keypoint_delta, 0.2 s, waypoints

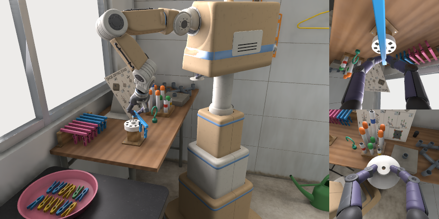R 212 414 1567, -76 65 9, 12 0 99, 27, tips 0 -23 146, 0 20 146. L -141 467 1090, -25 84 49, -88 2 -48, 5, tips 0 10 144, 0 -11 145. Base. Camera 648, 0 38 92, 100 1 0

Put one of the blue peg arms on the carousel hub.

R501500500500500515496499485t500506498i500490497 L502521498505500501497500497t500470480i500544467 B500500500
